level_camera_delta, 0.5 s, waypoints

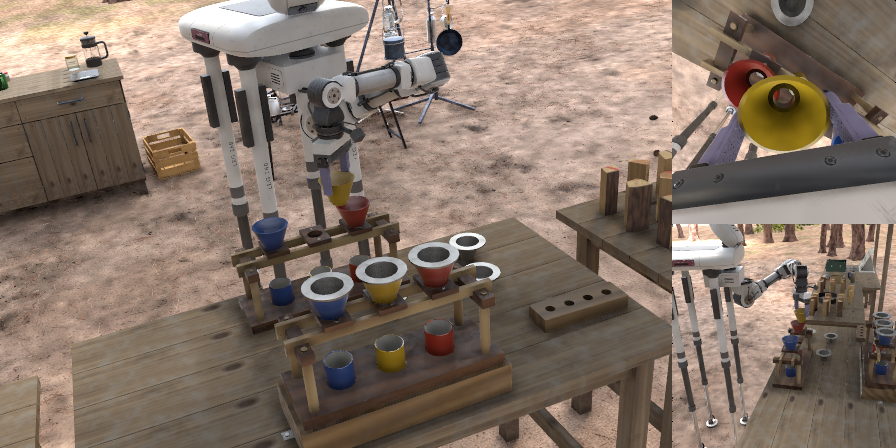R -81 689 1607, 0 100 0, -44 0 -90, 88. Base. Camera 1010, -5 45 89, 99 12 0

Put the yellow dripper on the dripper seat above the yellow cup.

R428555501500497500496 B500500500
